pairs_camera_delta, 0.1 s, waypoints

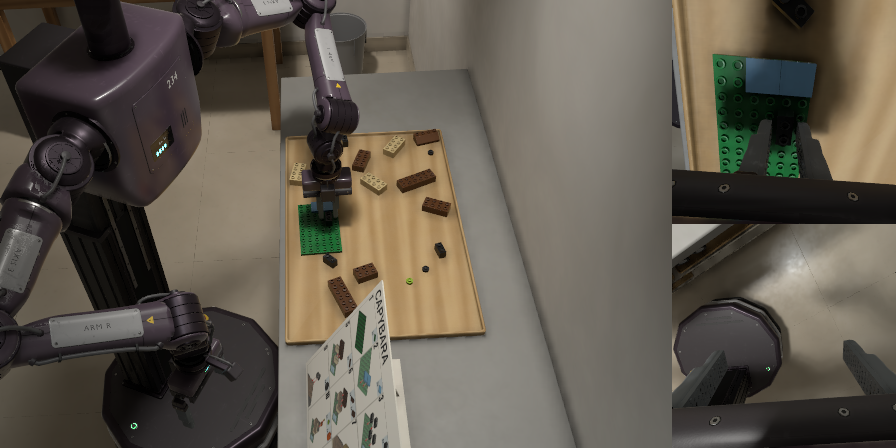R -248 322 1374, 2 68 73, -37 69 -63, 110. L -18 -29 1725, 3 68 73, 100 -8 3, 23. Base. Camera 1286, -3 -68 -73

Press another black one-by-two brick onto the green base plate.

R: position x=+0 y=+1 z=+0 rotation rx=+0.0 ry=+0.2 rz=-0.4 | L: position x=+7 y=-57 z=+16 rotation rx=-0.1 ry=+0.0 rz=+0.4 grip=+9 | base forward=+0 left=+0 turn_left=+0.0
